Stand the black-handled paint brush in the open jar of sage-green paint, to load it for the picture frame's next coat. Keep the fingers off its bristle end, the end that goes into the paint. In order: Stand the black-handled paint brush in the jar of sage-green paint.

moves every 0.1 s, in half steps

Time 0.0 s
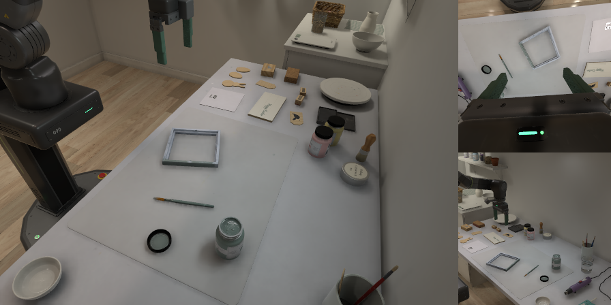C542 R471567412500600500538500593110e390470435

R498498501500500500460
R499504494502510499460
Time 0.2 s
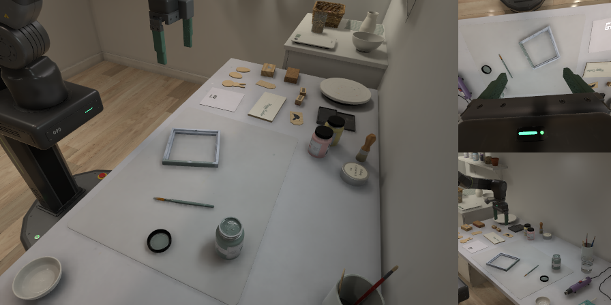C542 R471567412500600500539500592110e390470435

R501510482506526498460
R503520471509544496500
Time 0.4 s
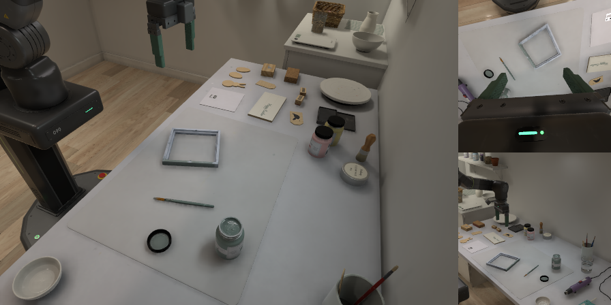C542 R472569409501600503550497586100e391471434

R505528461510558493500
R505534455510564493460
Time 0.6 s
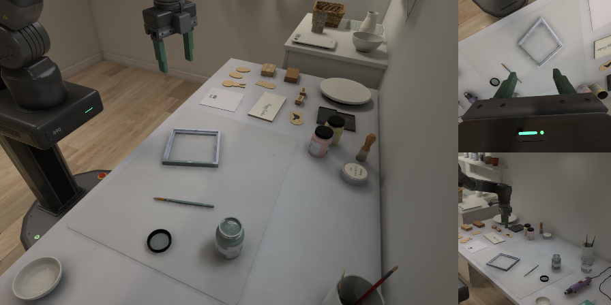C542 R472572405504600507569492572064e392471432

R504538453511566495466
R503544451511566495500
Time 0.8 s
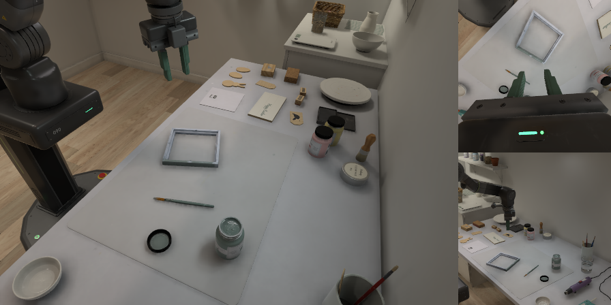C542 R473577399508599509585489552036e395472429

R502546449510564493500
R502548449510564493500
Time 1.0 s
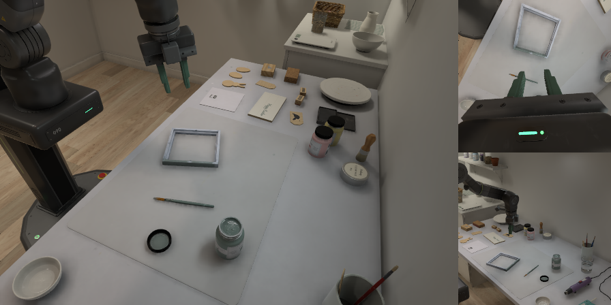C542 R474582393512599511595485529036e397474426

R502550449512566493500
R503554451512566493500
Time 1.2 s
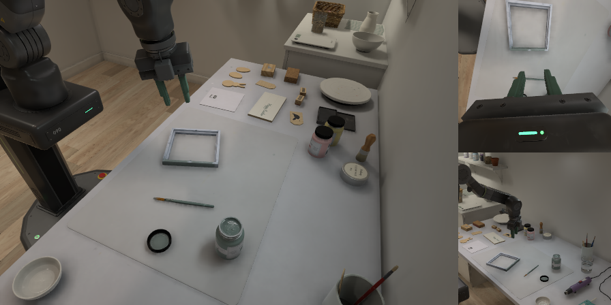C542 R474588388518598512598482503036e400475422

R503556451510564493500
R503558451510564493500
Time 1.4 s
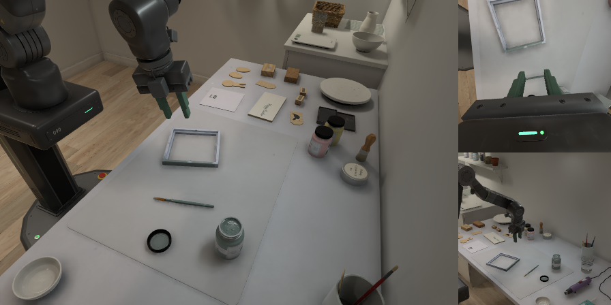C542 R475595382523597511596480478036e403477419

R504558453510566493500
R505560455511566495500
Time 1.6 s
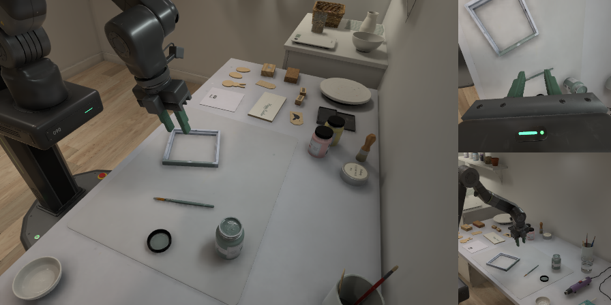C542 R476602377527596509586480454036e406480415

R505560456511564495500
R506562458510564493500
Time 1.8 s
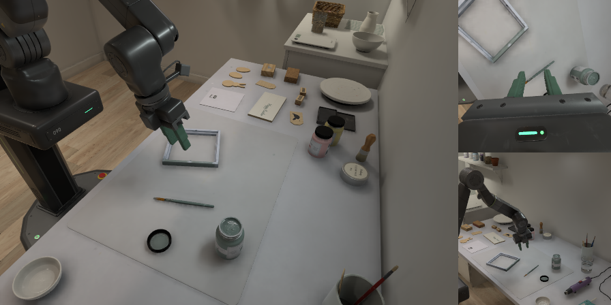C542 R477609372531595506572481433036e410483411

R507562460510566493500
R508560464510566493500
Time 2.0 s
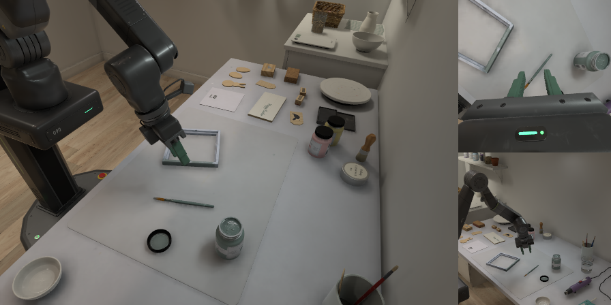C542 R478616368534594502552483417036e414487408

R513558469510564493500
R512556473510562493500
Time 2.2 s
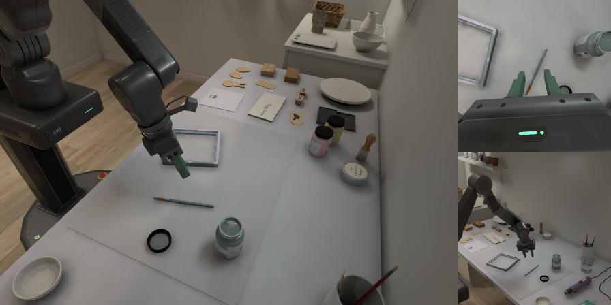C542 R479622364536593498530486406036e418490405

R512554477510560493500
R511544485508552494500
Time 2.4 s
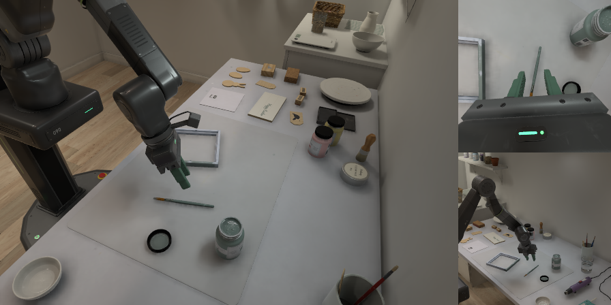C542 R481628362537593493509490401036e423495403

R509534492507540495500
R507524495506530498500
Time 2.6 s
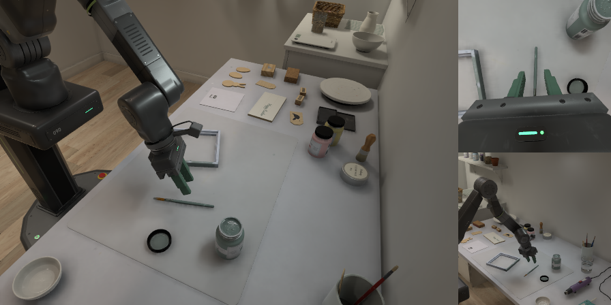C542 R482632361537593491495492400036e426497402

R505516496504520498500
R504508498501512497500
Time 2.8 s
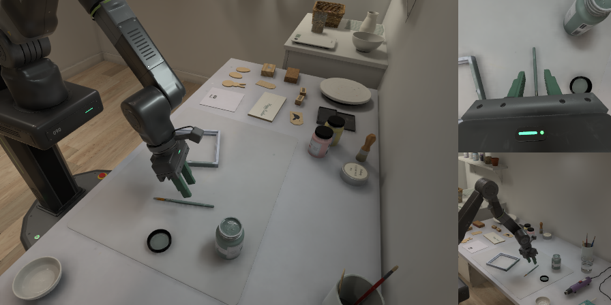C542 R483633360537592489488493401036e427499402

hold
hold
hold
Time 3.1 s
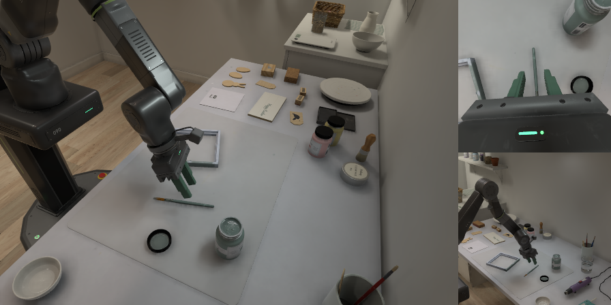C542 R483634360537592489487493401036e428499402

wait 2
R496498502
hold
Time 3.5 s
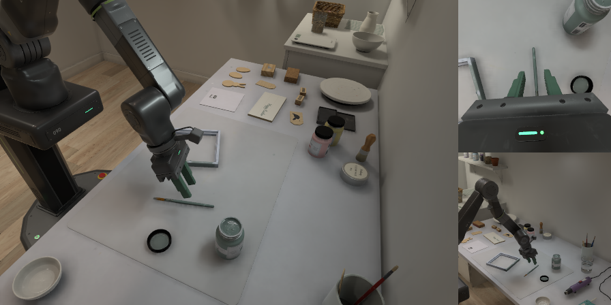C542 R482634360537592489487493401036e428499402

hold
R500502500
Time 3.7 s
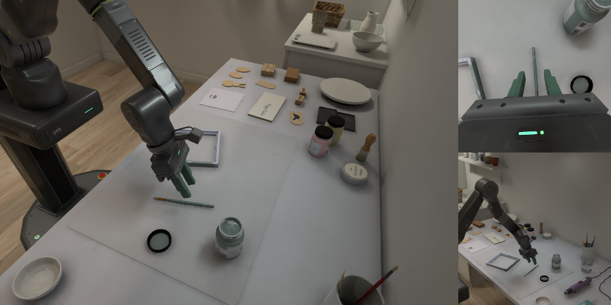C542 R482634360537592489487493401036e428499402

R512520497501500502500
R521542493501502502482
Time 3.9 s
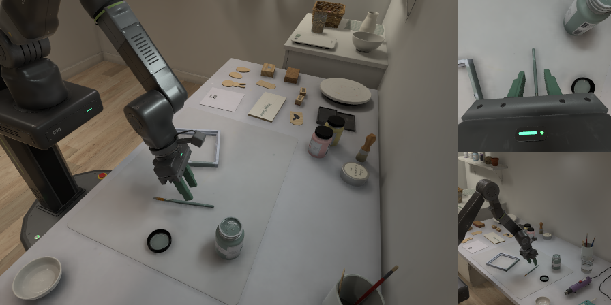C542 R484637360536593489487493401036e429501401

R522548495
R517542495
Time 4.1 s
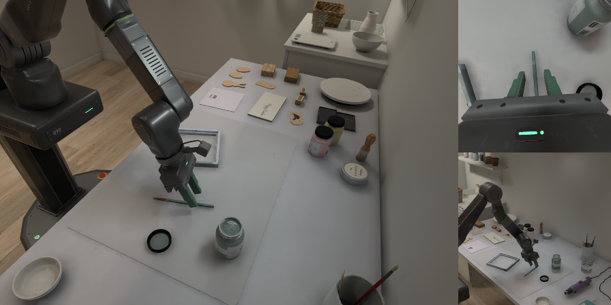C542 R487642359536593489486494401036e433506400

R512528497
R506516499
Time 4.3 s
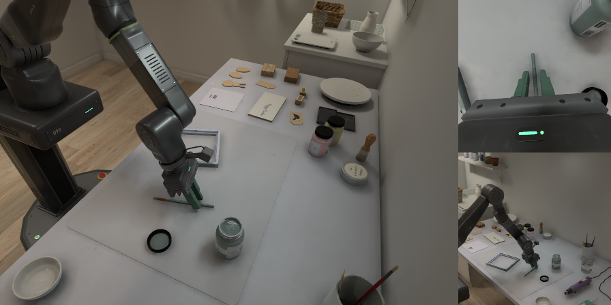C542 R488645359536593489486493401018e435509399

hold
R498500501
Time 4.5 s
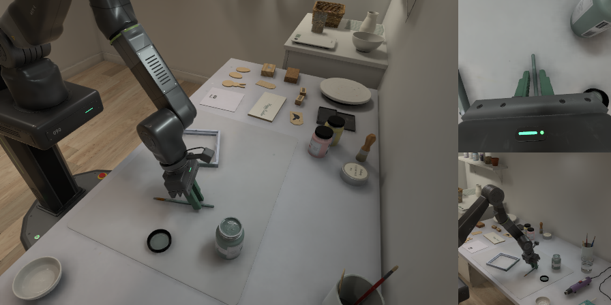C542 R488646359536593489486493401018e436510399

R498498501500500500482
hold
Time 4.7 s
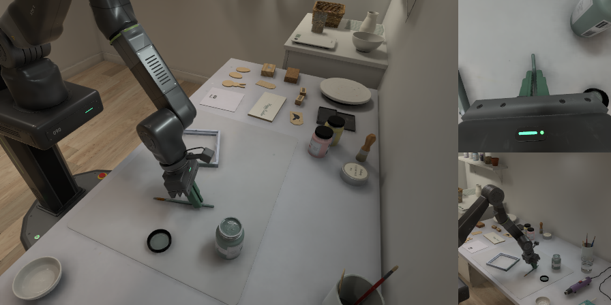C542 R488646359536593489486493401007e436510399

hold
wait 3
R500484500499500498500
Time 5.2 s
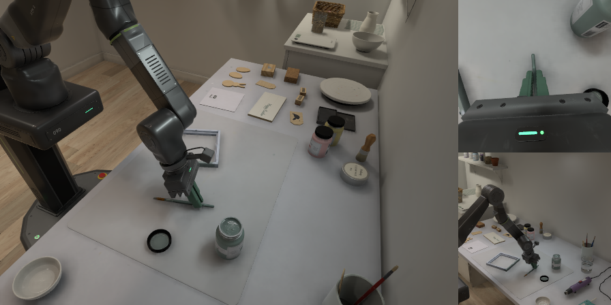C542 R488646359536593489486493401007e436510399

R501466497498500496500
R504444494498500490500
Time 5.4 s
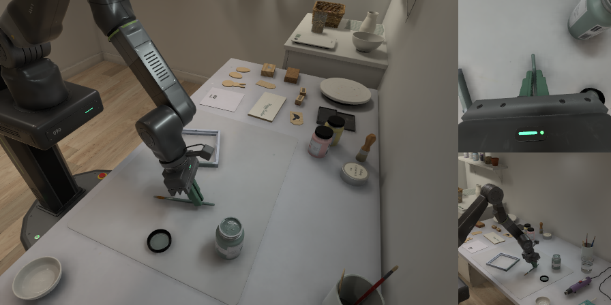C542 R488642358537592488486493401007e434507399

R507426491497500484500
R513416484496500476500
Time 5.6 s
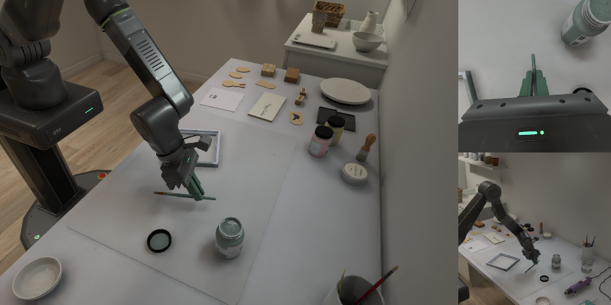C542 R489634357543590487486493401007e430502400

R517412480496500471500
R521418478496500471500
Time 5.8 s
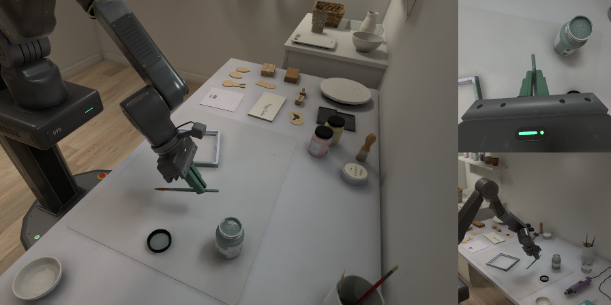C542 R491625355552584486485493401007e424497400

R521428478496500471500
R521438478496500471500
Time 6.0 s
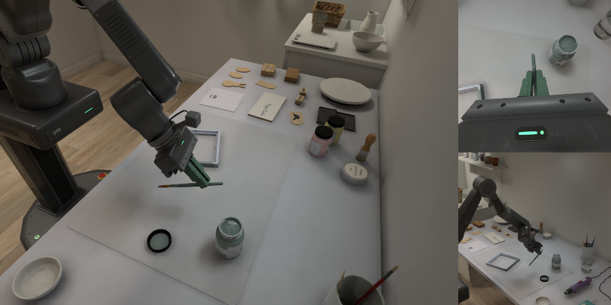C542 R494617353561578485484494402007e420494399

R520444476497500473500
R522446475497500473500
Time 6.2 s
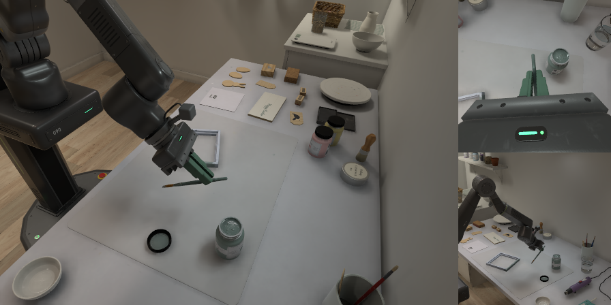C542 R496611350569571484483494402007e416492397

R524448475496500471500
R527448471496500469500
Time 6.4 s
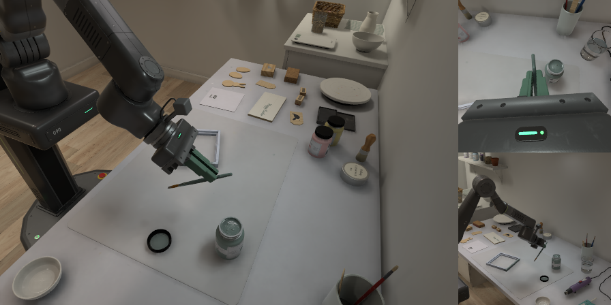C542 R499605347576563483482495402007e413491394

R529450470496498469500
R529456470496498469500
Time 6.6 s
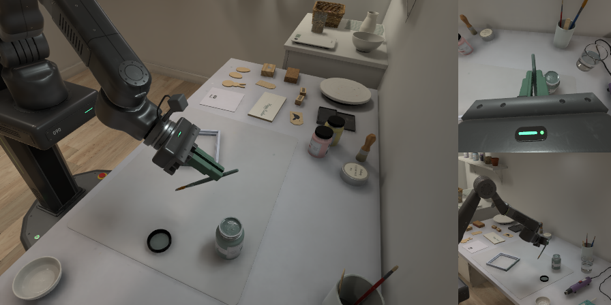C542 R502600343582554482482495402007e411492391

R526464474496500471500
R519472479497500477500
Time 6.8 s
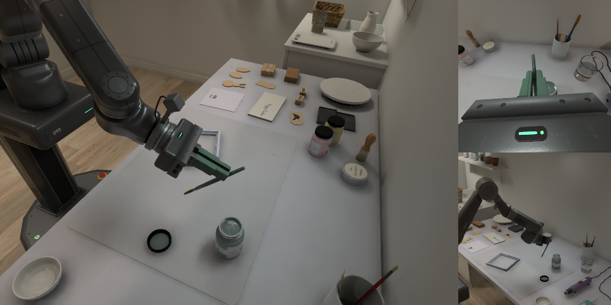C542 R505596340588544481481496402007e411494388

R515478485497500482500
R508488492
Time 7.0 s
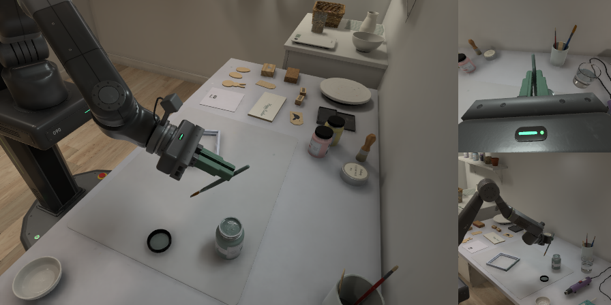C542 R507594338591538481481496402007e411495386

hold
hold
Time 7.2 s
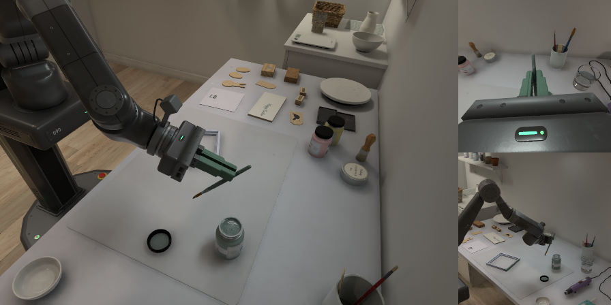C542 R508593338591537481481496402007e411495385

hold
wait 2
R500500504
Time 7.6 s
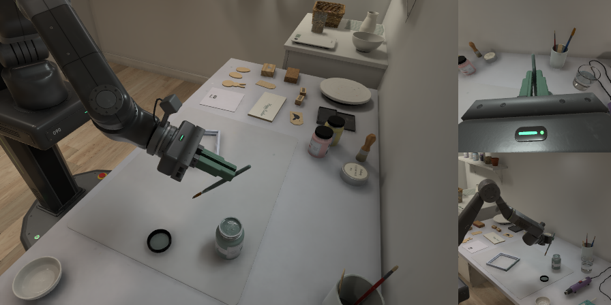C542 R508593338591537481481496402007e411495385

hold
hold
hold
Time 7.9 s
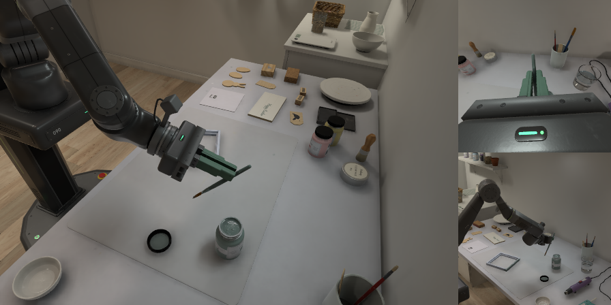C542 R508594338591537481481496402007e411495385

R508490492499500487500
R518482481497500477500
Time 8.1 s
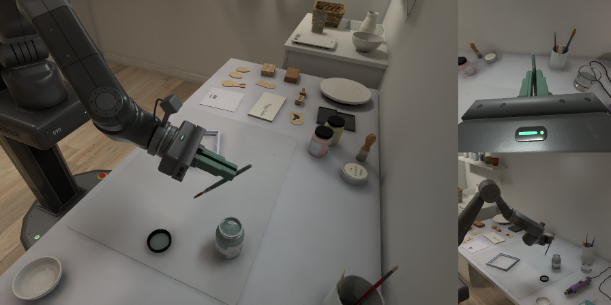C542 R509593337592534481481497402007e411496384

R524480475496500471500
R528482473495500467500
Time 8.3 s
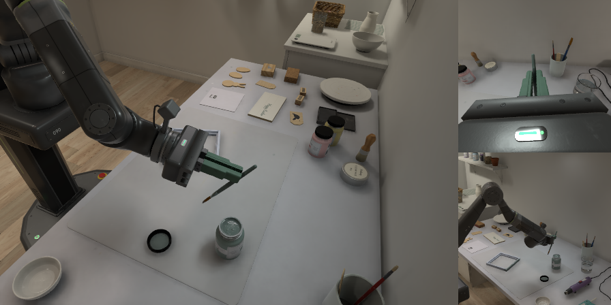C542 R511591334595524480480498402007e412500380

R529490470494500466500
R524500470496500465500
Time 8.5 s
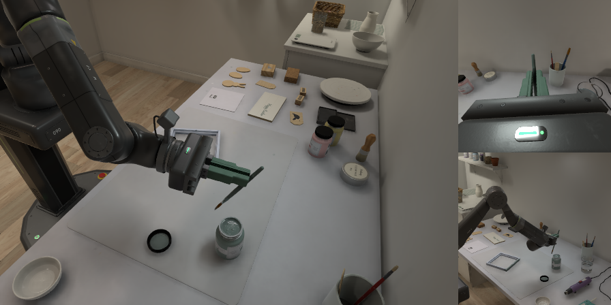C542 R515590331597511480480498402007e415506376

R517516478496500469500
R506532489496502476500
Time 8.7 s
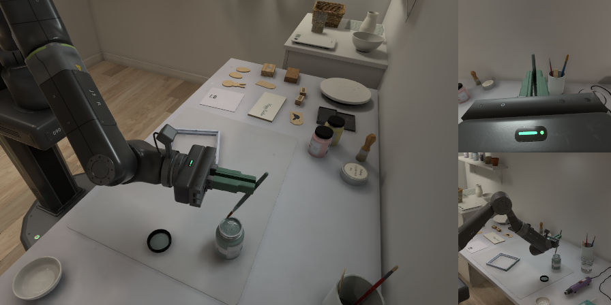C542 R517592328598499480480499402007e417513371

R495550498498502486500
R488564503
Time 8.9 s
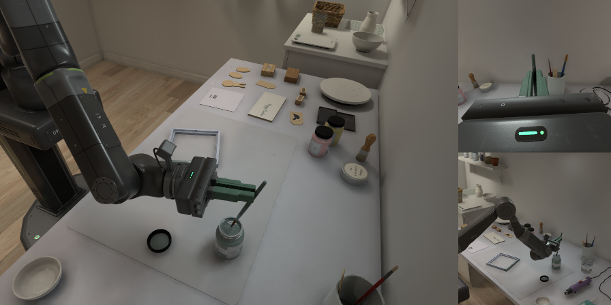C542 R517597327598493479479500402007e420520367

R484568504
R485566506
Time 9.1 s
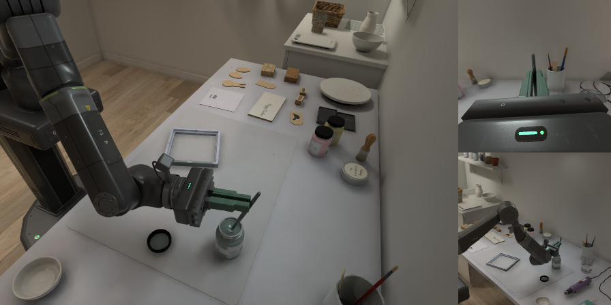C542 R515605327598493479479500402007e421525364

R487556505
R492544506
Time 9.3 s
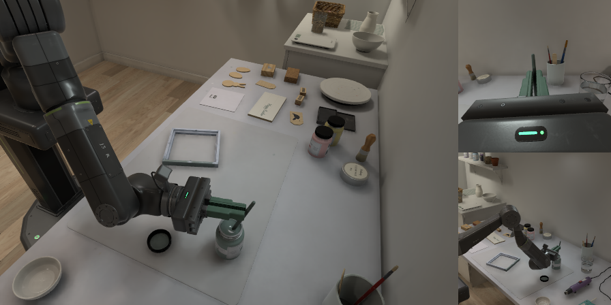C542 R514611328598493479479500402007e422530362

R495528504
R497516503
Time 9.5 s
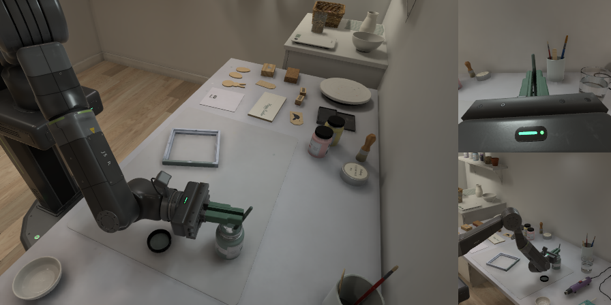C542 R513615328598493479479500402007e423533361

R497506503
hold
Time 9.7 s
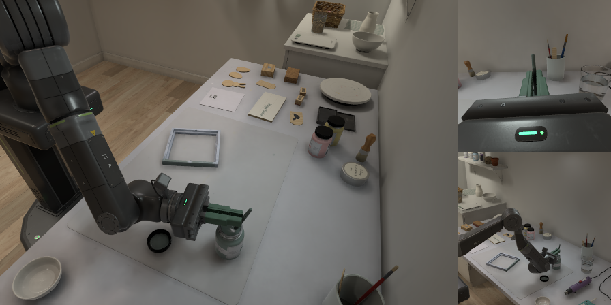C542 R513616328598493479479500402007e423534361

hold
hold
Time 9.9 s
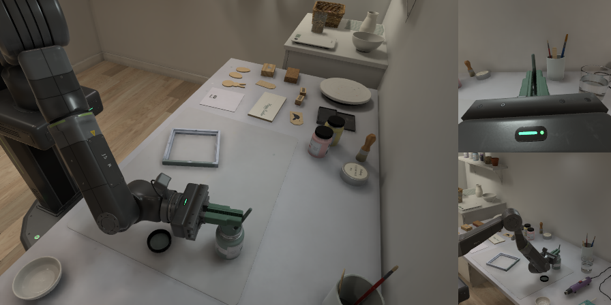C542 R513616328598493479479500402007e423534361

hold
hold
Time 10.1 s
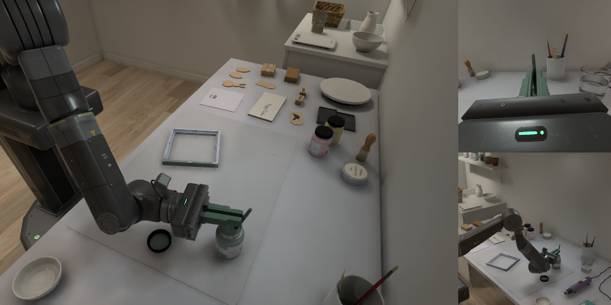C542 R513616328598493479479500402007e423534361

R499498503500500500519
hold
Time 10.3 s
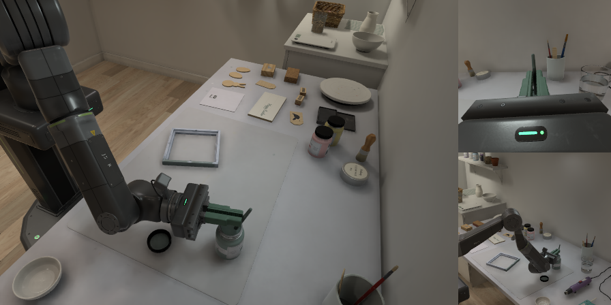C542 R513616328598493479479500402007e423534361

hold
hold
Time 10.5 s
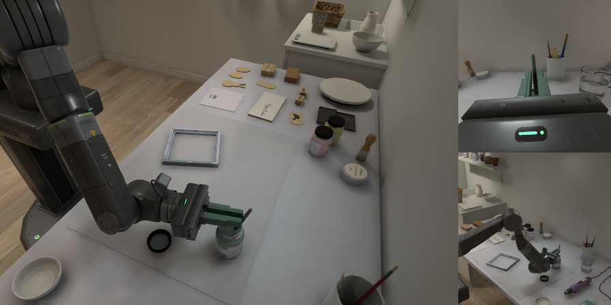C542 R513616328598493479479500402021e423534361

hold
hold
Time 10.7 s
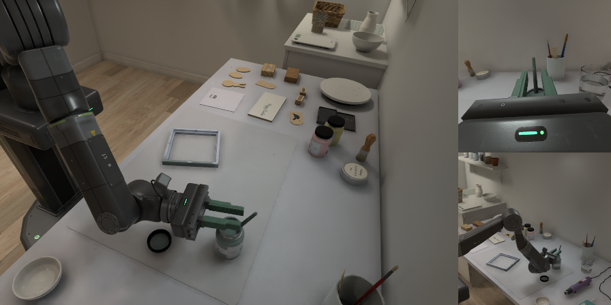C542 R513616328598493479479500402026e423534361

R491498504500500500540
R475498508500500500540
